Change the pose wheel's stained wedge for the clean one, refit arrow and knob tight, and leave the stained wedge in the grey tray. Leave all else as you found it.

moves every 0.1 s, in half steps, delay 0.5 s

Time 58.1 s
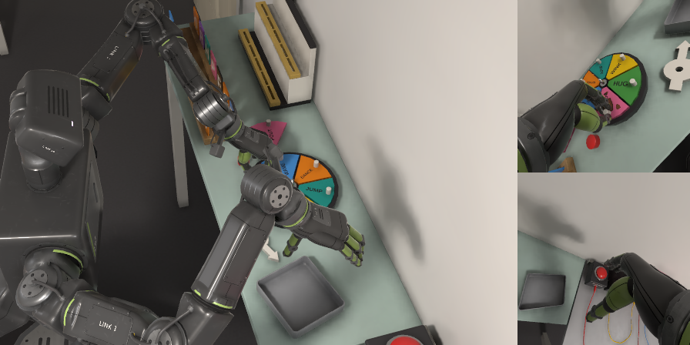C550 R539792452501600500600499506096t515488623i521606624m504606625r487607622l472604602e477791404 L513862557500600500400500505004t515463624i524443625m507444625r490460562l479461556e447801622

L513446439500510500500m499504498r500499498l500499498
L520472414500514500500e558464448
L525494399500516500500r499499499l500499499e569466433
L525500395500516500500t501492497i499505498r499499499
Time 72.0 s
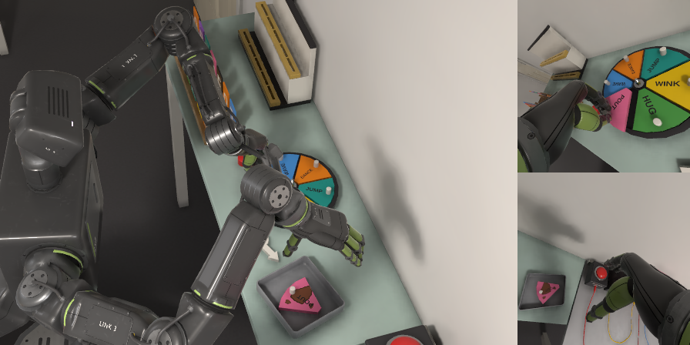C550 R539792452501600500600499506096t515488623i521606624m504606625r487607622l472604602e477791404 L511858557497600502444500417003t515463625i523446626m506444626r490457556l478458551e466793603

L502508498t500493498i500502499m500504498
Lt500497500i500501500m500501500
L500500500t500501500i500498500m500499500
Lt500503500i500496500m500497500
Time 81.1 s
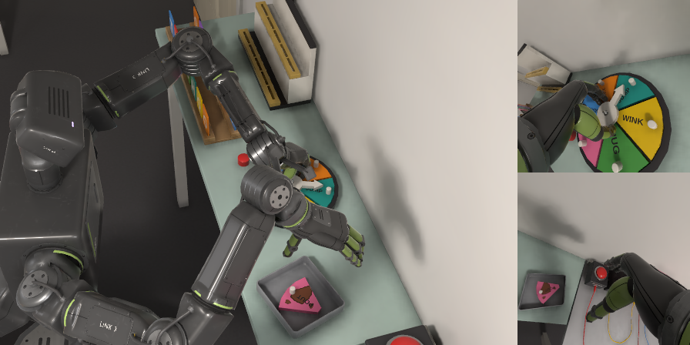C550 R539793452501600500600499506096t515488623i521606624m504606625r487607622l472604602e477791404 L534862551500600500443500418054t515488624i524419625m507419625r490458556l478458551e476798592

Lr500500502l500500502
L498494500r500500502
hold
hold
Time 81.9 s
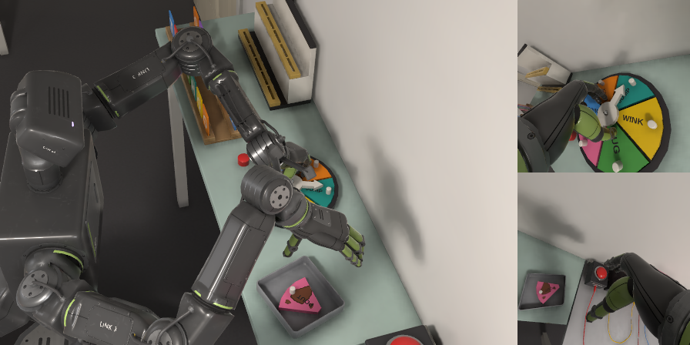C550 R539793452501600500600499506096t515488623i521606624m504606625r487607622l472604602e477791404 L534862551500600500443500418061t515491624i524415625m507416625r490460566l478461559e476798592

L462452528500508500500t500497500m500503500r499500500
L443468545500514500500t500496500
L429488556500518502500i500503500m500504500r500500501
L422498561500518502500t500497500i500502500m500501500r501500500
L422502559500518500500t500497500i500504500m500504500e421510575
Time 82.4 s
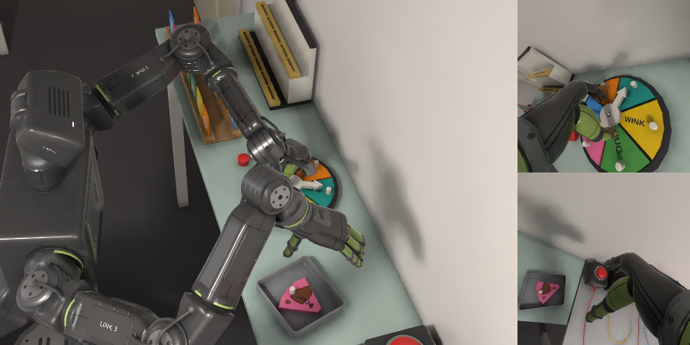C550 R539793452501600500600499506096t515488623i521606624m504606625r487607622l472604602e477791404 L534858551500600500443500418061t515491624i524415625m507415625r490460566l479461559e475795592

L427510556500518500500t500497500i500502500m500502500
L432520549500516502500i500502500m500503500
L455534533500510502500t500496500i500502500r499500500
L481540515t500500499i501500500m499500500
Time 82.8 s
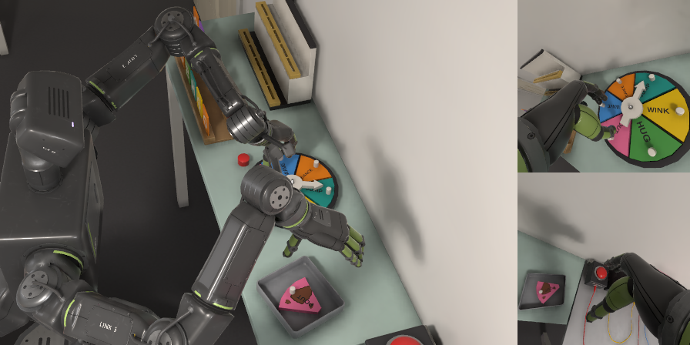C550 R539792452501600500600499506096t515488623i521606624m504606625r487607622l472604602e477791404 L523852560501600500435501424054t515487624i523418625m507419625r490460566l478461559e465793604

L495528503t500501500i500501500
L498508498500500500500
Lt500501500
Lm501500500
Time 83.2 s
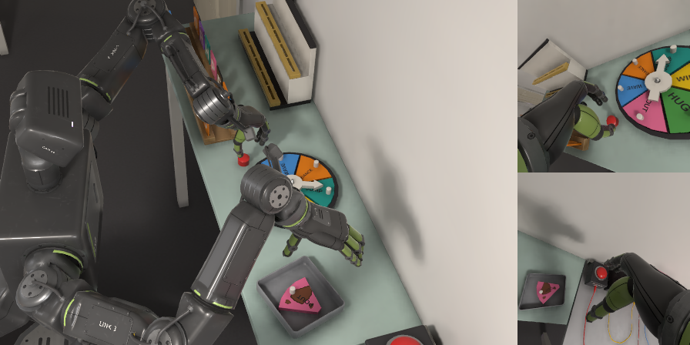C550 R539792452501600500600499506096t515488623i521606624m504606625r487607622l472604602e477791404 L508854572501600500426500433048t515484624i523421625m507422625r491460566l479461559e448798620

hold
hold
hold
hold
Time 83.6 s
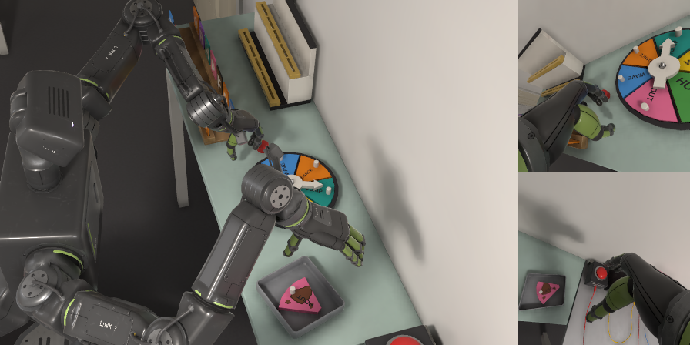C550 R540793452501600500600499506096t515488623i521606624m504606625r487607622l472604602e477791404 L505860574500600500425500434047t515484624i524422625m506422625r490460566l478461559e446801622

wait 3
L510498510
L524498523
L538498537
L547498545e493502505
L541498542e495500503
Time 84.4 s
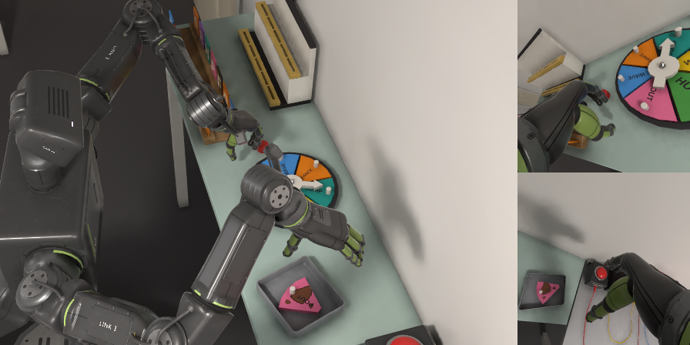C550 R539792452501600500600499506096t515488623i521606624m504606625r487607622l472604602e477791404 L505860574500600500425500434047t515484624i523423625m507422625r490460566l478461559e446801622

L529498530e498500502
L514498515
hold
hold
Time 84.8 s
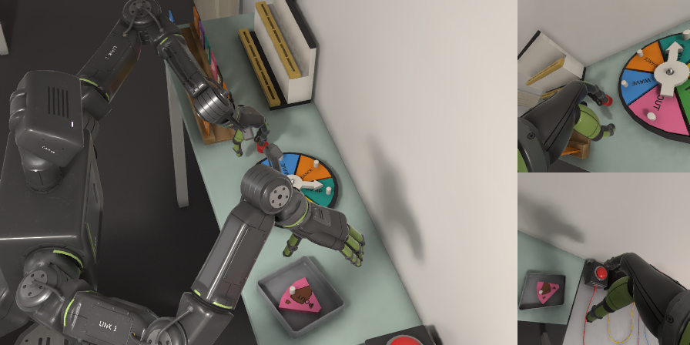C550 R539792452501600500600499506096t515488623i521606624m504606625r487607622l472604602e477791404 L510860579500600500425500434047t515484624i523423625m507422625r490460566l478461559e445802623

hold
L502512502t500497500i500503500m500504500
L503528507t500496500i500502500m500502500
L501534506i500504500m500504500
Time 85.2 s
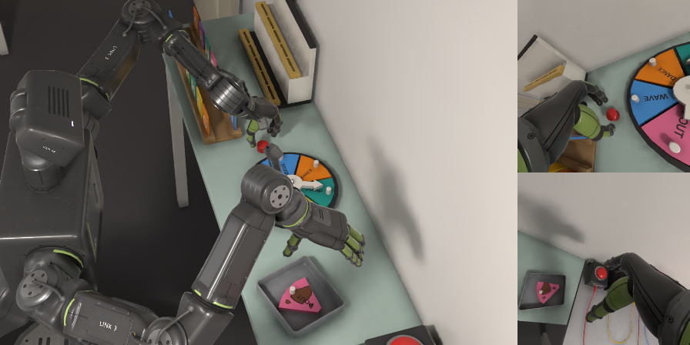C550 R539793452501600500600499506096t515488623i521606624m504606625r487607622l472604602e477791404 L517860586500600500425500434047t515484624i523423625m507422625r490460566l478461559e444802623

L498528502t500496500
L498516498t501490499i500505499m500505499r500500498l501500498
L498504498t500498500i500501500m500501500r501500500l501500500
Lt500493499i500504499m500504499r500500499l500500499
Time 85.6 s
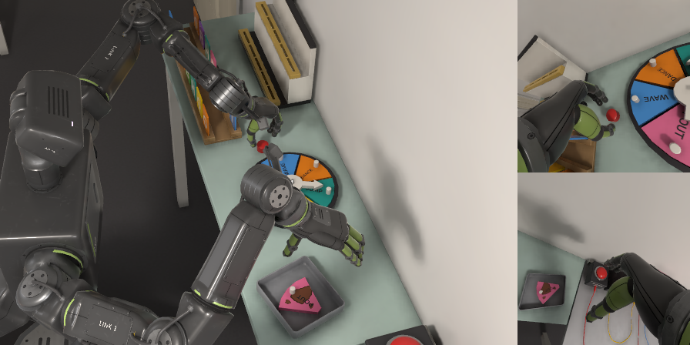C550 R539792452501600500600499506096t515488623i521606624m504606625r487607622l472604602e477791404 L518861586500600500425500434046t515484624i523423625m507423625r490460566l478461559e445803623

Lt499499501i500503501m500504501r500500501l500500502
hold
Lt500498501i500503501m500503501r500500501
Lt500496500i500506500m500505500
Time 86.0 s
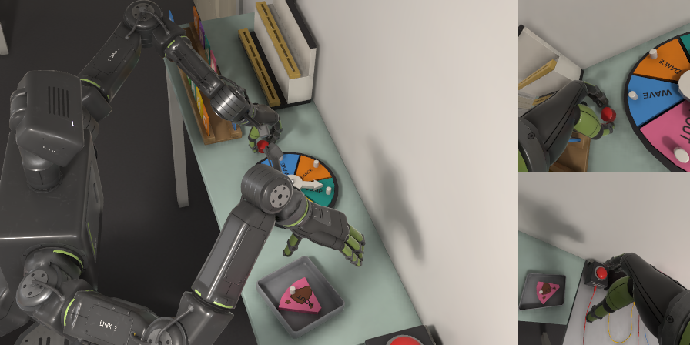C550 R539792452501600500600499506096t515488623i521606624m504606625r487607622l472604602e477791404 L518868587500600500425500434036t515478624i523428625m507427625r490460566l479461559e445805624

Lt500495500i500506500m500506500
Lt500498499i500502499m500501499
Lt501491497i500504498m500502498r500500499l500500499
Lt502484495i499506497m499505497r500500497l500500497
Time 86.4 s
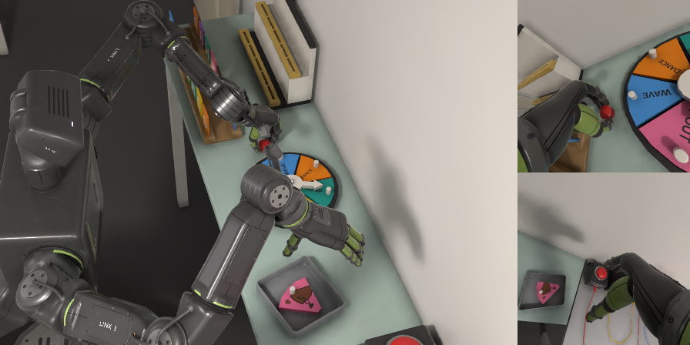C550 R539792452501600500600499506096t515488623i521606624m504606625r487607622l472604602e477791404 L518868587500600500425500434028t515474624i523431626m507431625r490460566l479461559e445805624

Lt502481495i499508498m499508498l501500497
L498494500i499509498r500500497
L498476500m500507498r500500497l501499498
L498454498m500508497l501500498
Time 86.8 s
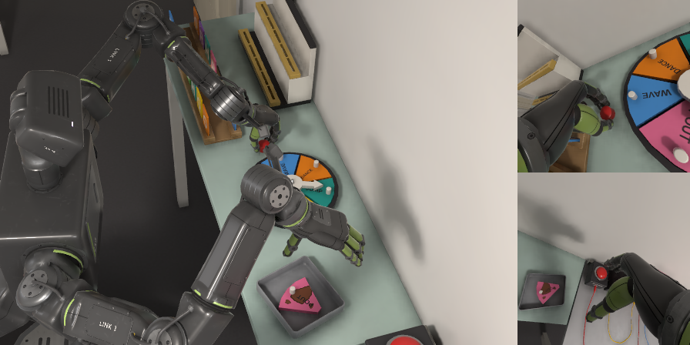C550 R539792452501600500600499506096t515488623i521606624m504606625r487607622l472604602e477791404 L518868587500600500425500434025t515474625i524434626m507434626r490460566l479461560e445805624

L504430491500490500500r500500497l500500498
L510418477500478500500r500500497l500500498e529456473
L518442457502456500500e565450447
L525474440502436500500m500507497r500499497l500499498e594460422
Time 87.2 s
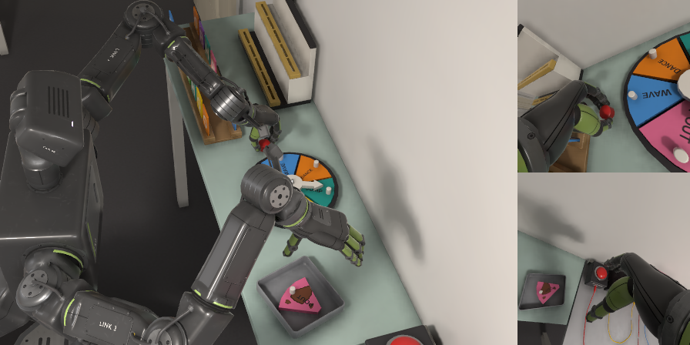C550 R539792452501600500600499506096t515488623i521606624m504606625r487607622l472604602e477791404 L518868587500600500425500434022t515471624i524434625m506434625r490460563l479461557e445805624

L531494432502428500500e603474405
L531498432502426500500e592476397
L528498434500426500500r500499499l500499498e578468386
L528496434500426500500e564472382
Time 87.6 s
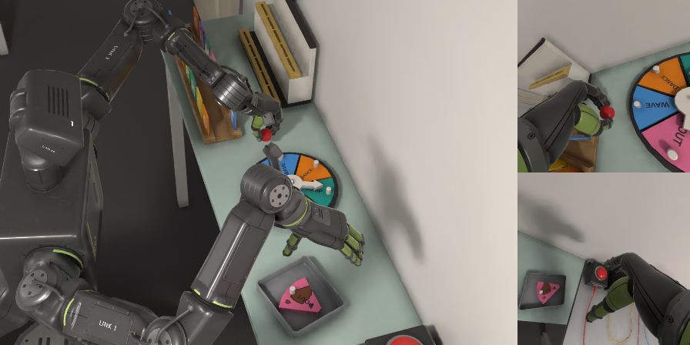C550 R539792452501600499600499506096t515488623i521606624m504606625r487607622l472604602e477791404 L519854585500600500430500428022t515471624i524434625m506434625r490460560l479460555e447800621

L530494434502428498500e557484378
L528498436502430498500r499499499e551508387
L524506445500440498500e541526410
L518516459498454500500
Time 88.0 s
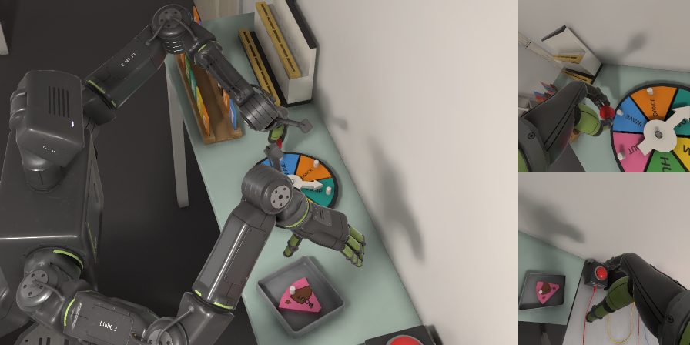C550 R540793452501600500600499506096t515488623i521606624m504606625r487607622l472604602e477791404 L525852571500600500474500403022t515471624i524434625m506434625r490459557l478459553e467792602

L510512479498474500500
hold
L498498502500500498500
hold
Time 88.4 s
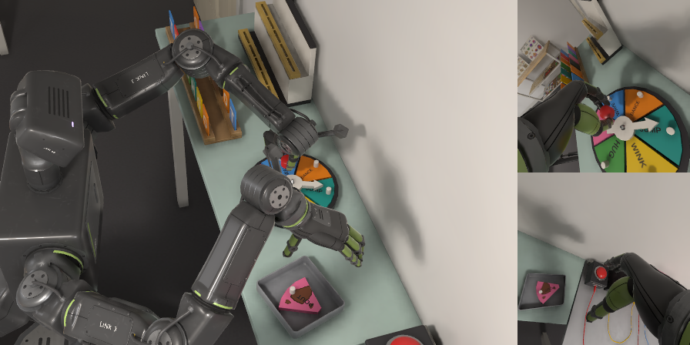C550 R539792452501600500600499506096t515488623i521606624m504606625r487607622l472604602e477791404 L531851556500600501528501404022t515471624i524434625m506434625r490458557l478458551e479789576

hold
hold
hold
hold
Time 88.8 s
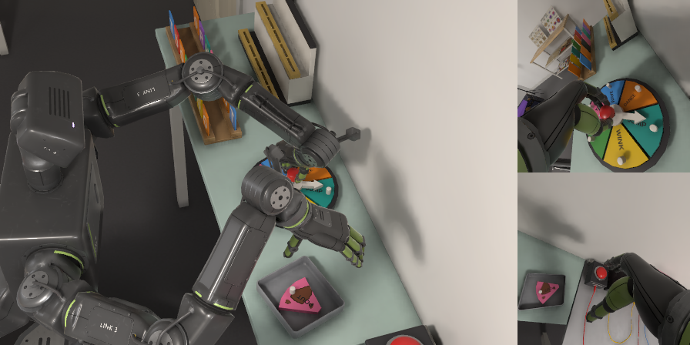C550 R539793452501600500600499506096t515488623i521606624m504606625r487607622l472604602e477791404 L534854550500600500549500413022t515471624i524434625m506434625r490458556l478458551e484794567

L497498504
L497498506
hold
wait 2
L498508500
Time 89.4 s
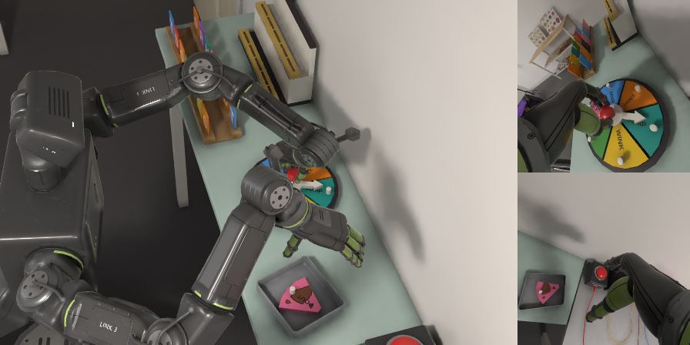C550 R539793452501600500600499506096t515488623i521606624m504606625r487607622l472604602e477791404 L534854550500600500549500413022t515471624i524434625m506434625r490458556l478458551e483794567

L496516499
L496518499
L498514502
L498508502
hold
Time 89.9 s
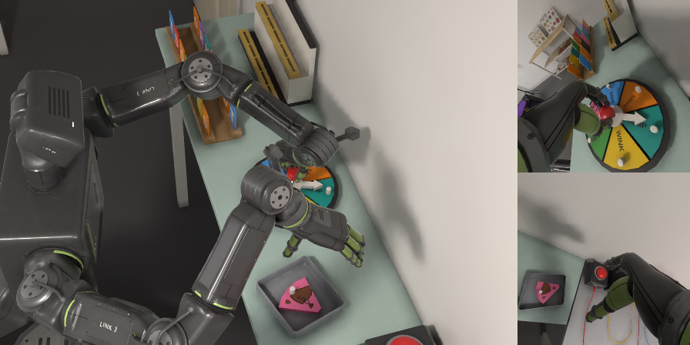C550 R539793452501600500600499506096t515488623i521606624m504606625r487607622l472604602e477791404 L534854551500600500549500413022t515471624i524434625m506434625r490458556l478458551e483794568

Li498510497r500499500
L498498502
hold
hold
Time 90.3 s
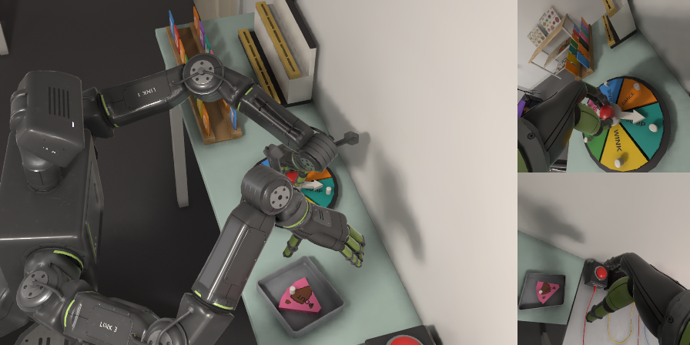C550 R539793452501600500600499506096t515488623i521606624m504606625r487607622l472604602e477791404 L534858550500600500549500413022t515471624i524434625m506434625r490458556l478458551e484796568

hold
L498500502500542500500t503475491i497514496m499511496
L498500502500586500500t504468487i497518494m499515494e479464539
L497498504500604500500
L497498504500606502500t504468487i498519494m500515494
L497498504500606500500e461476568
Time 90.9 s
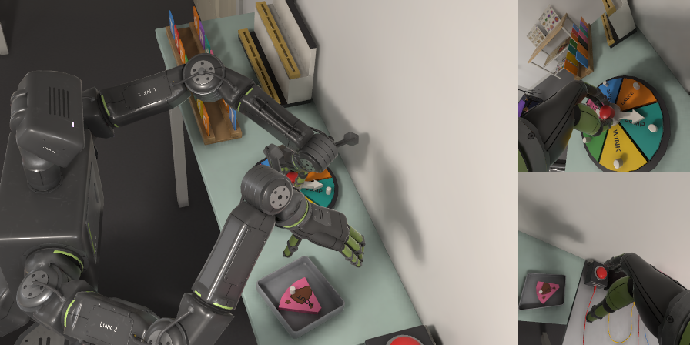C550 R539793452501600500600499506096t515488623i521606624m504606625r487607622l472604602e477791404 L534858551500600500549500413022t515471624i524434625m506434625r490457556l478458551e484796568

L499498504500604500500
L499500504500604500500t503467486e453494581
L499500504498606500500
L499500504498606500500e446518586
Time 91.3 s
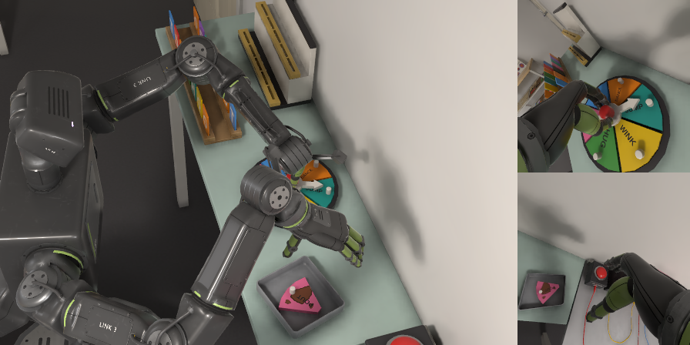C550 R539792451501600500600499506096t515488623i521606624m504606625r487607622l472604602e477791404 L534858551500600500490500401021t516471624i523435625m506435625r490457556l478458551e480790575

L500500502498602500500
L500500502498596500500
L500498502498588500500e465528548
L500498502498582500500
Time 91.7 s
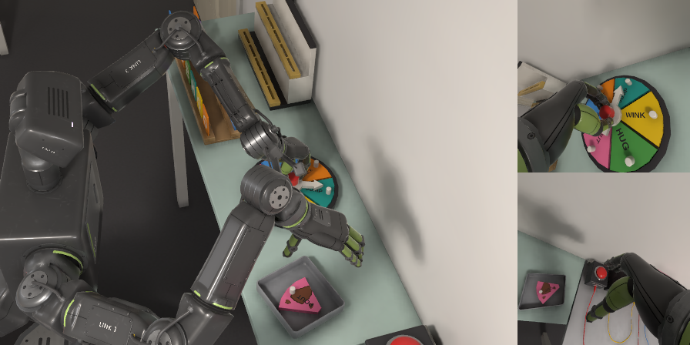C550 R539792452501600500600499506096t515488623i521606624m504606625r487607622l472604602e477791404 L534858551500600500422500438021t516471624i524435626m506435625r490457556l478458551e471787592

L500498502498576500500
L500498500498574500500
L500498500500576498500e507570516
L500498500500578498500e519584506
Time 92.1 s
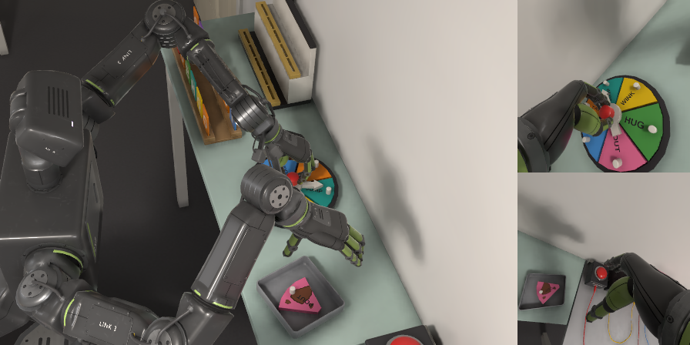C550 R539792452501600500600499506096t515488623i521606624m504606625r487607622l472604602e477791404 L534858551500600500400500508021t516471624i524435626m506435625r490457556l478458551e461792608

L500498500498582500500e528580491
L498496500500590500500
L498496502500598500500
L500496500500604500500
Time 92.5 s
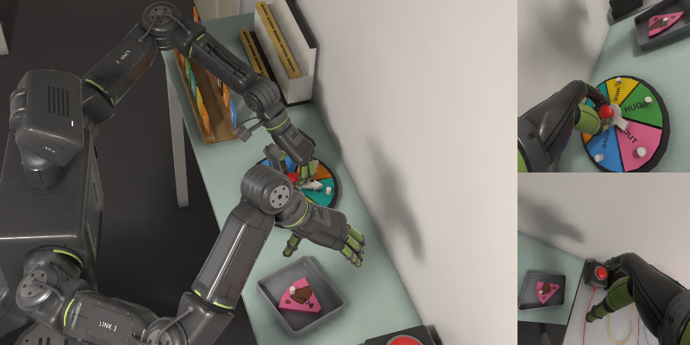C550 R539792452501600500600499506096t515488623i521606624m504606625r487607622l472604602e477791404 L534858551500600500420499561021t516471624i524435626m506435625r490457556l478458551e457799614

L498496500498602500500t501474490i498515495m500512495
L498496500498566500500t500490497i499506498m500505498
L498496502500526500500t500501500i500499500m500499500
L496496501t500503500i500497500m500497500
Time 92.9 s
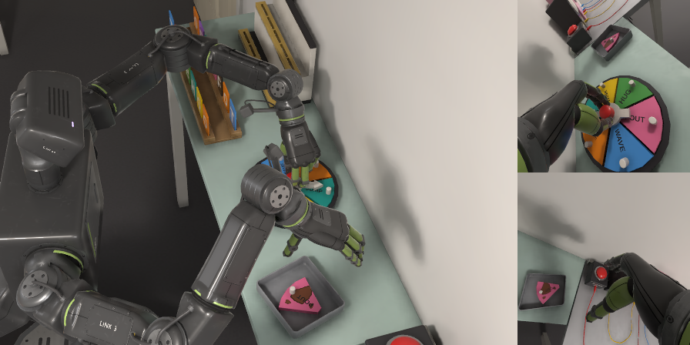C550 R539793452501600500600499506096t515488623i521606624m504606625r487607622l472604602e477791404 L534858552500600501472499596021t516470624i524435626m506435625r490457556l478458551e463814612

Lt500504500i500496500m500496500
hold
hold
Lm500501500r500501502l500501501
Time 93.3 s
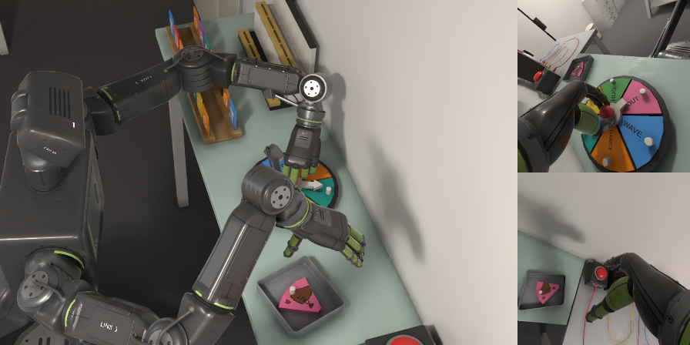C550 R540793452501600500600499506096t515488623i521606624m504606625r487607622l472604602e477791404 L534859552500600499529501596022t516471624i524434626m507434625r490457556l478458551e475818599

Li500501500r500502504l501503503
Lr500501503l501502505
Lr500503504
L498498500500496500500t500504501i500496500m500496500r500502503l500500502
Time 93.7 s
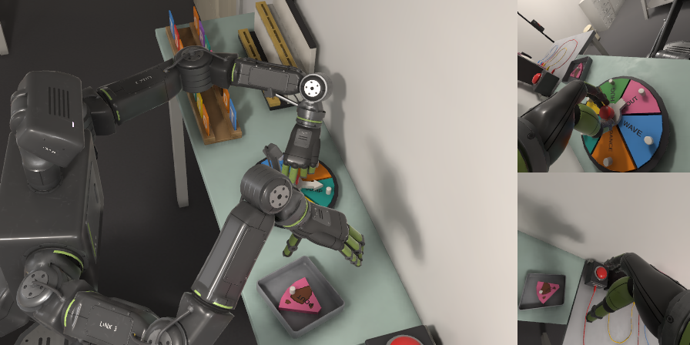C550 R539792452501600500600499506096t515488623i521606624m504606625r487607622l472604602e477791404 L534858552500600500530500595031t516475624i524430626m507430625r490457556l478458551e475818598

L498498500502460500500r500502503l500500502e473494534
L498498500502420500500t499504500m500496500r500500502
L496498501500400500500r500500502
L496498499498398500500l501500502e440480560
L498496498498404498500r500500502e449464544
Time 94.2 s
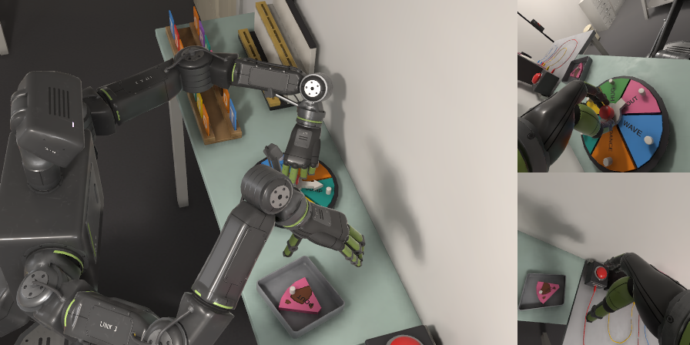C550 R539793452501600500600499506096t515488623i521606624m504606625r487607622l472604602e477791404 L534858552500600500530500595030t516475624i524431626m507431625r490459560l479461555e476818598

L498496498500412498500
L496498497500418500500r500499501l500500501
L498498498498420500500r500499501l500500501e487466504
L498498500500422500500
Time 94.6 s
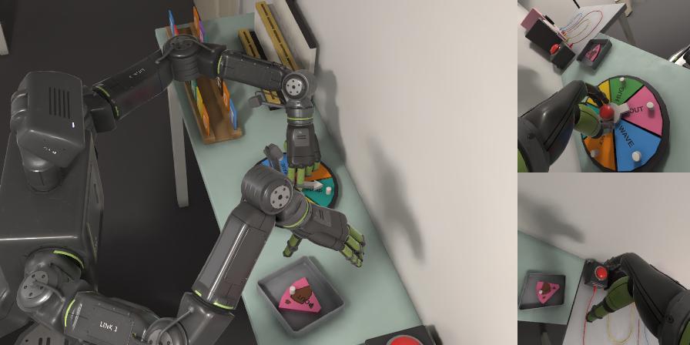C550 R539792452501600500600499506096t515488623i521606624m504606625r487607622l472604602e477791404 L534859552500600501482499598038t515480625i524427626m507427625r490461563l478461557e467816609

L498498500500420500500e511462482
L498498498500414500500
L498496498502410498500
L498498498502404500500e549474444
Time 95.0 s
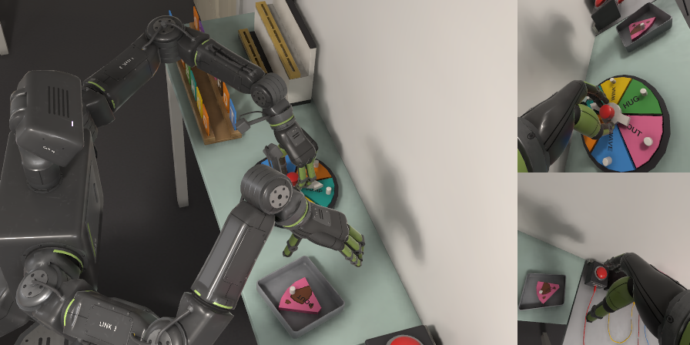C550 R539793452501600500600499506096t515488623i521606624m504606625r487607622l472604602e477791404 L534858552500600501425499566039t515480624i524427626m507426625r490461565l479461559e458809616

L500498498502396500500
L500498500502394500500
L498498498502394500500e558488415
L496498497502392500500
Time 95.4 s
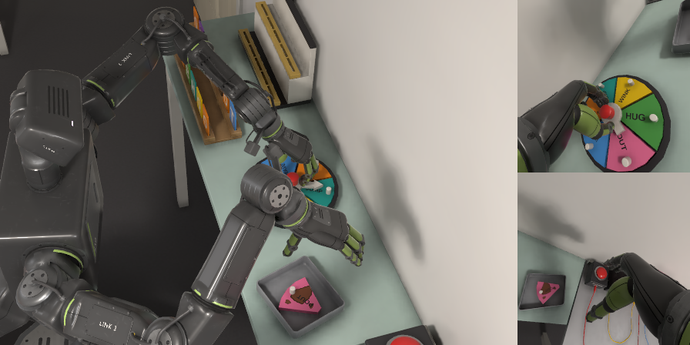C550 R539792452501600500600499506096t515488623i521606624m504606625r487607622l472604602e477791404 L534858552500600500401500511039t515480624i524427626m507426625r490460566l479461559e460802613

L496498497502392502500e547494409
L496500499500394502500e535482409
L498496500500394500500t500499500i500502500m500501500e529484410
L498496498502394500500t501492499i499506499m500504499r500500499l500500499
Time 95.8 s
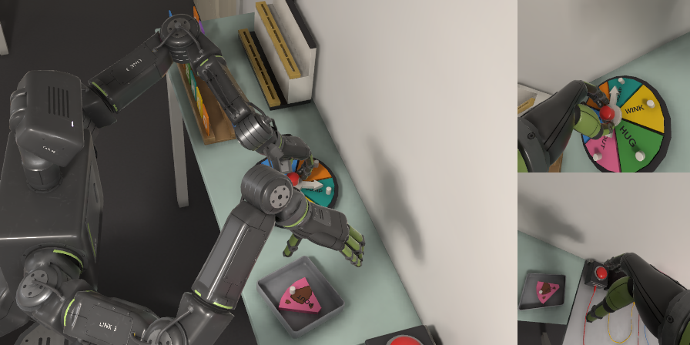C550 R539793452501600500600499506096t515488623i521606624m504606625r487607622l472604602e477791404 L534858551500600500419500441039t515480624i524427626m507426625r490460566l479461559e471797600

L498496498500404500500t500496500i500503500m500504500r500500501l501500500
L496498499500444500500t501490498i499506498m500505498r500500499l500500499
L496498501500482500500t500501500i500501500m499500500r500500501l500500501
Li500499500
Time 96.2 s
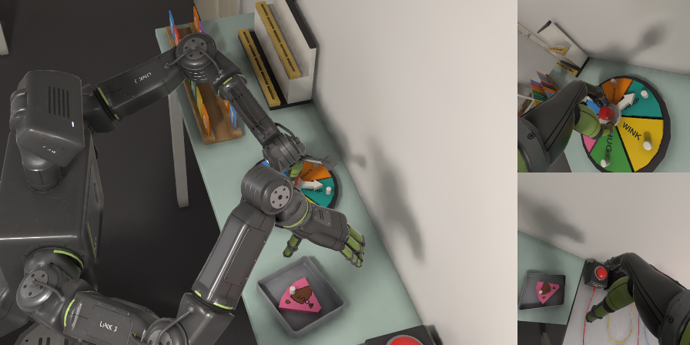C550 R539793452501600500600499506096t515488623i521606624m504606625r487607622l472604602e477791404 L534859551500600500486500401039t515480624i524427626m507426625r490460566l479461559e480795581

Lt499504501m500503501
hold
hold
L500500502
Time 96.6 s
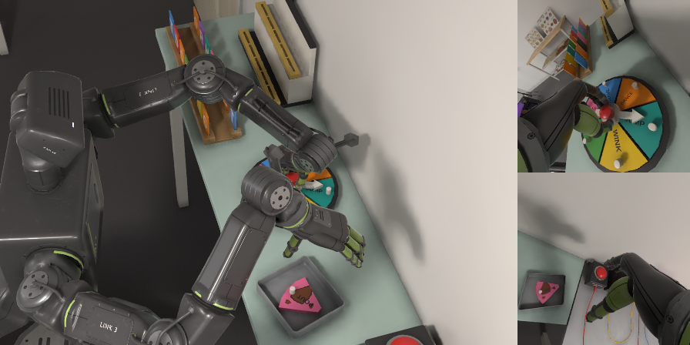C550 R539793452501600500600499506096t515488623i521606624m504606625r487607622l472604602e477791404 L534858551500600500548500412029t515474624i524431625m507431625r490460566l479461559e484798569

Lt501487497i499506499m500506498r500500498l500500498
Lt502474492i499512497m499511495r500500497l501500497
L498498500t504467488i498516495m499515493r500500497
Lt502479493i499510497m499511495r500500497l501499497
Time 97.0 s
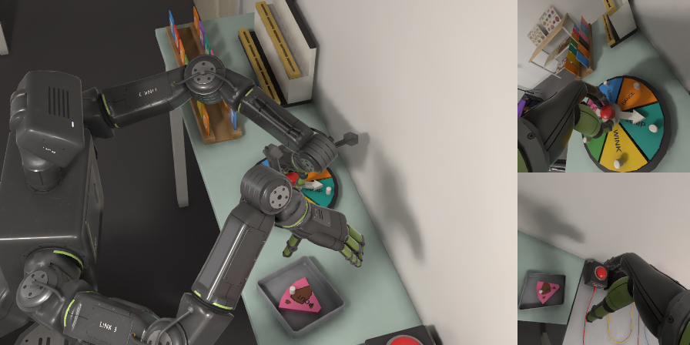C550 R539792452501600500600499506096t515488623i521606624m504606625r487607622l472604602e477791404 L534858551500600500549500413030t515477624i524430625m506433625r490460566l479461560e484799569

L498496502500510500500t502481494i499510497m500511496r500500497e498490498
L498496502500548500500r500500497l500500498e489476518
L497496504500586500500t501481494r500500497l500500498
L497496504500602500500
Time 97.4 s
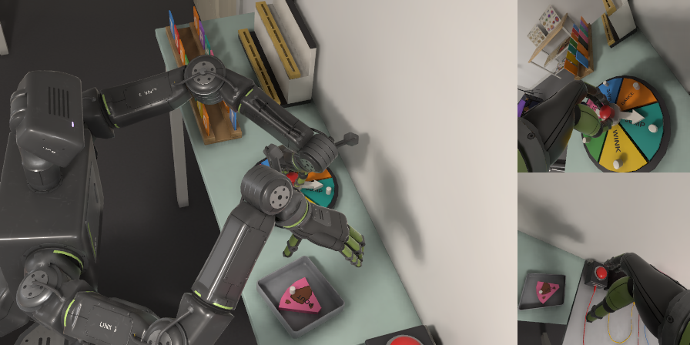C550 R539793452501600500600499506096t515488623i521606624m504606625r487607622l472604602e477791404 L534859551500600500549500413022t515471623i523433625m506434625r490460564l479461558e485799569

L499498504500604500500t501477492i498512497m500513495r500499497l500499498e467468561
L499498504498604500500t501474490i498513496m500514494l500499498
L499498504498604502500t502470488i498514496m500515494r500499498l500499498
L500498502500604500500r500499498l500499498e453496579
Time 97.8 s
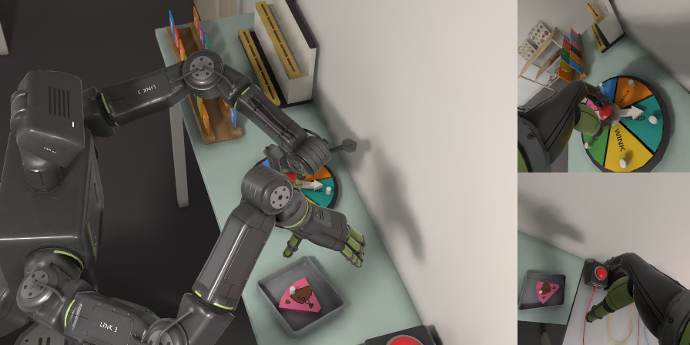C550 R539793452501600500600499506096t515488623i521606624m504606625r487607622l472604602e477791404 L534859550500600500526500404022t516471623i524434625m506435625r490460561l479460555e483796571

L500498502500604500500
L500498502498604500500r499499499e444516581
L500498502498604500500
L500498502498596500500
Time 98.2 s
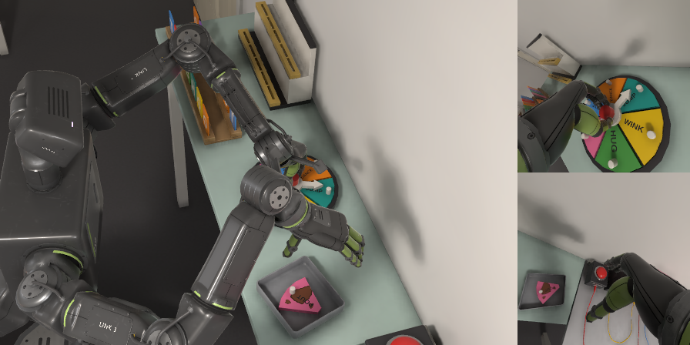C550 R539792452501600500600499506096t515488623i521606624m504606625r487607622l472604602e477791404 L534859551500600500450500413021t515471624i524435625m506435625r490459558l479459553e476790585

L500498500498588500500r500498499e465526545
L500498500498580500500
L500498500498576500500
L500498500498574500500
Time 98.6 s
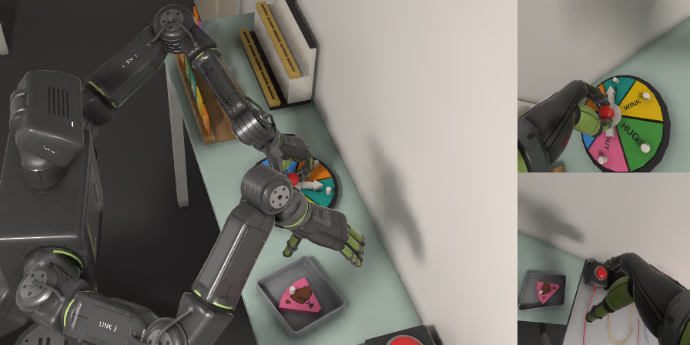C550 R539793452501600500600499506096t515488623i521606624m504606625r487607622l472604602e477791404 L534858551500600500404500474021t515471624i524435625m507435625r490459556l478458551e466791602

L500496498498576500500e508556510
L500496498498578500500e520576502
L500496498498582500500e533584488
L498496500500594500500
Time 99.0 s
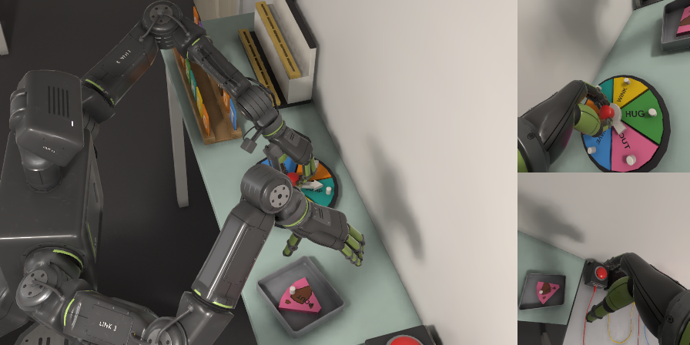C550 R539792452501600500600499506096t515488623i521606624m504606625r487607622l472604602e477791404 L534859551500600501407499537021t515471624i524435625m507435625r490457556l478458551e458797613

L498496500500602500500
L498496498498606500500
L498496498498598500500t501479493i498510497m499511496
L496494497500560502500t500494498i499503499m500503499
